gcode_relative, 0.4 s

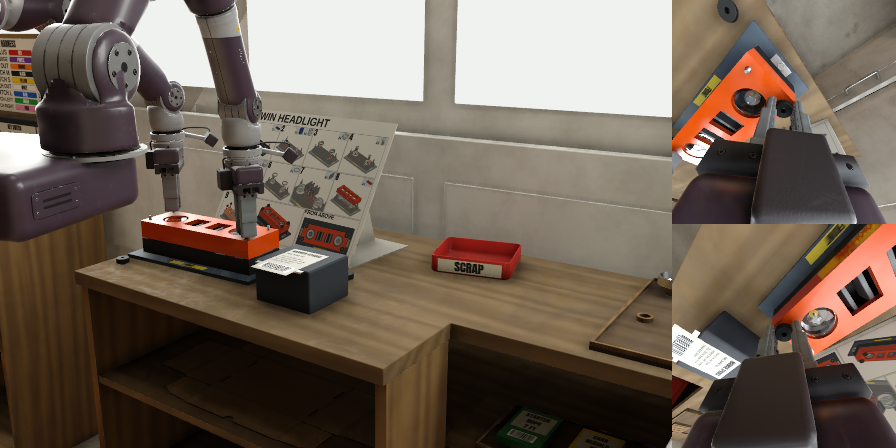R 458 -170 96, 0 -1 -100, 70 71 0, 23. L 564 70 97, 1 0 -100, 88 48 1, 24. Base. Camera -673 -852 470, 88 39 -27, 40 -92 -1

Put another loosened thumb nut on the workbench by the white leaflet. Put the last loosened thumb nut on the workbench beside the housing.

T1 G91 G1 X0.1 Y0.1 Z2.7 A0.0 B0.2 C28.7 S0.0
T2 G91 G1 X0.1 Y0.4 Z3.3 A-0.2 B0.3 C28.4 S0.0
